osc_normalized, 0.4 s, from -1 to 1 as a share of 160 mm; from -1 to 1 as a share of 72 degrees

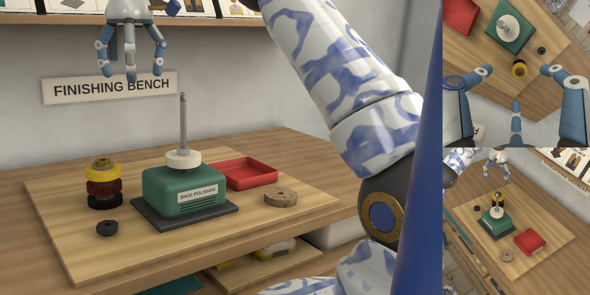R 603 115 292, -1 -1 -100, -20 98 -1, 90, tips 0 -53 146, 46 27 147, -46 26 147. Base. Camera -166 352 393, 83 -47 -30, -49 -87 2

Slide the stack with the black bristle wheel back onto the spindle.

[0.142, 0.210, -0.510, 0.000, -0.003, 0.044, -0.27, 0.000, 0.000, 0.000, 0.000, 0.000, 0.000, 0.000, 0.000, 0.000, 0.000, 0.000, 0.000]
